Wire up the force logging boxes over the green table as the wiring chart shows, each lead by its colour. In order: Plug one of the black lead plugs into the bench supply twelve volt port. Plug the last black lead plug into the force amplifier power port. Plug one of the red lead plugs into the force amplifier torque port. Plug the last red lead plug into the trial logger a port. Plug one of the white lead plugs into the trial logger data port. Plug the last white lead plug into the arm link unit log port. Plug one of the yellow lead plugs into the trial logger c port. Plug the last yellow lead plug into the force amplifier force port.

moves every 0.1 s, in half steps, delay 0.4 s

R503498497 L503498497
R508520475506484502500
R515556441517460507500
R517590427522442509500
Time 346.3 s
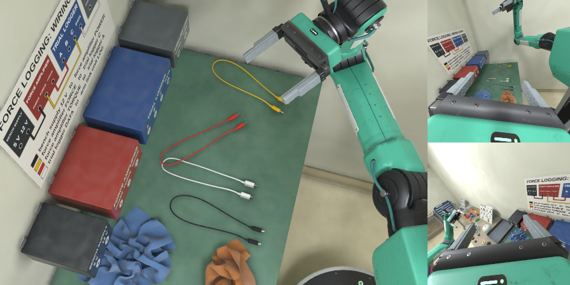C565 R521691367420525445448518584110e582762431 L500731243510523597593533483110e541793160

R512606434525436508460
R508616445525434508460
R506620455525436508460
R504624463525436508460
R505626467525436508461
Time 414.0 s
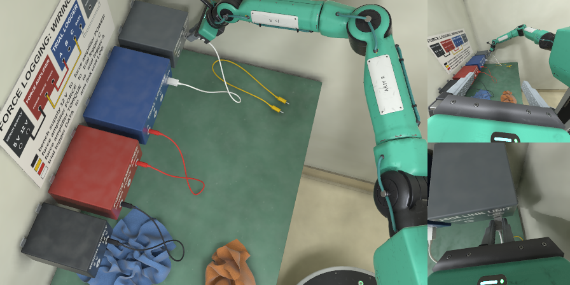C565 R481809482444582516528500596016e592740433 L500731243510523597593533483110e541793160

R505498498
R508498497
hold
hold
R504498495500498500515
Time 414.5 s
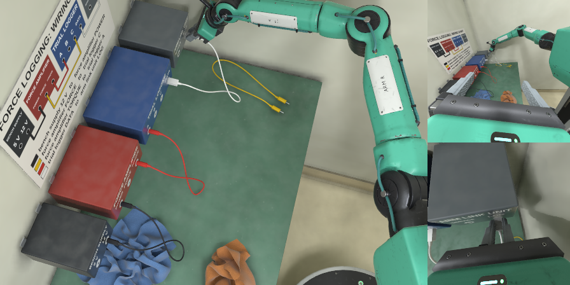C565 R481809482444581516528500596015e592740433 L500731243510523597593533483110e541793160

hold
R503496497
hold
R507492499500502500500
R525474493500506500500
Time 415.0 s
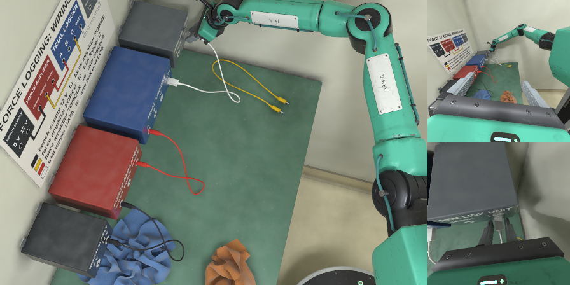C565 R481810482443581517528500596030e593738433 L500731243510523597593533483110e541793160

R543454485501514498500
R556460480499534497500e524416484
R559484477497554497494e502408475
R554502474495564496500
R551506476495568496500
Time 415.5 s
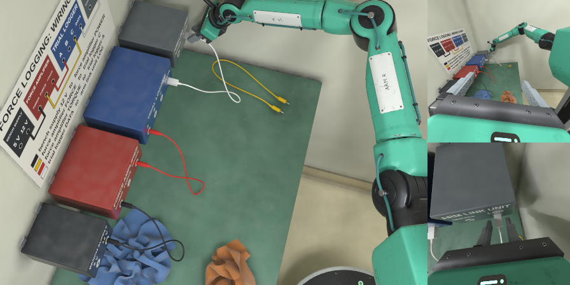C565 R484807481444581518531500595030e595735432 L500732243510523597593533483110e541793160

R552510474495568496500
R554510473494568498500
R556512473494568498500
R556514475494568500500
R554518474494568500500
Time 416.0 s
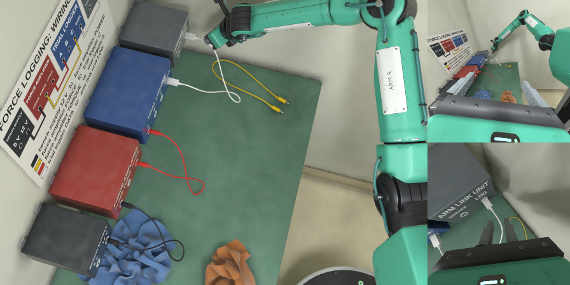C565 R498805476462583541573500568024e594710425 L500732243510523597593533483110e541793160

R550520473492568499500
R549522475494568500500
R550522473494568500500
R552524474494568500500
R550524473493568501500
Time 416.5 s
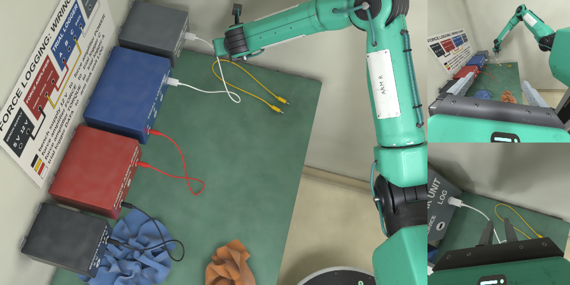C565 R512809469492586551599501513024e585701418 L500731243510523597593533483110e541793160

R547528474495568502500
R545530475495566502500
R545532475494566504500
R544532477496566505500
R544536477496568505500
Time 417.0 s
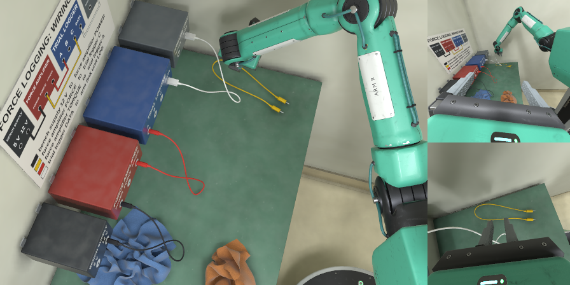C565 R524816463521588541588501453024e580704419 L500731243510523597593533483110e541793160

R542538476496568505500
R538540477496566505500
R536540480498566504500
R534544481498566504500
R531546482500566506500
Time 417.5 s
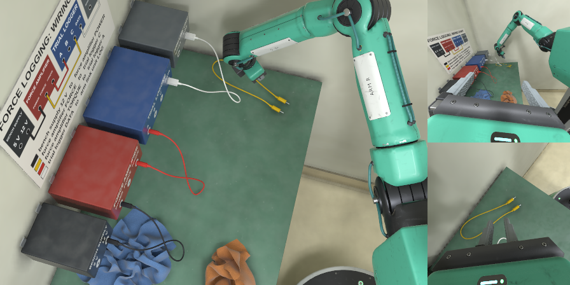C565 R535825457537591519545501411024e579710422 L500731243510523597593533483110e541793160

R524544484500560506500
R521540487500554504500e473512498
R517542490500554504500e435496480
R513546488500560504500e416500472
R510542491502552505500e434514482
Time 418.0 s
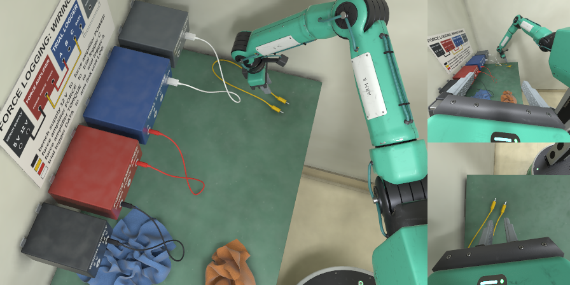C565 R543837452537593495487500401024e580718425 L500731243510523597593533483110e541793160

R506522496501528503500e467510491
R504502500501508503500
R503496499
hold
R505506493e492508499
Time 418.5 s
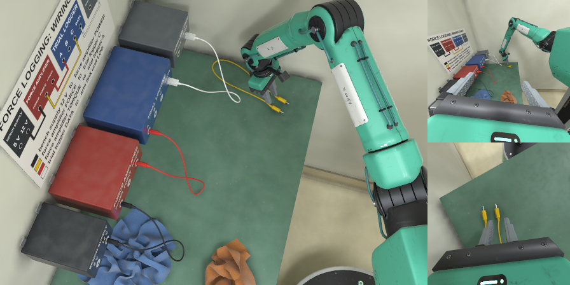C565 R547849450529594481443500418024e567719422 L500732243510523597593533483110e541793160

R515528491498498499500e478518495
R522544488500496500500e469528496
R524548488500494500500e475530498
R519542491
R511536494
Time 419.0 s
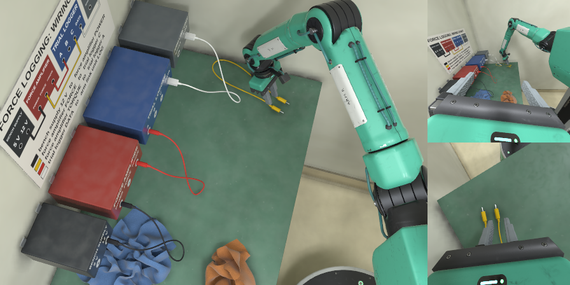C565 R547850449528594480442500419024e566720421 L500732243510523597593533483110e541793160

R505526498
hold
hold
hold
hold
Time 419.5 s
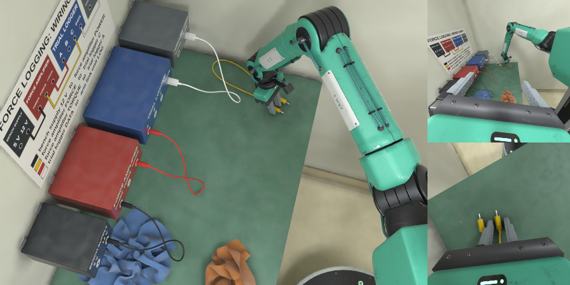C565 R552862447529594481444500417024e561728422 L500731243510523597593533483110e541793160

R503504499499500502475
hold
R500504496
hold
R499488493500496500500
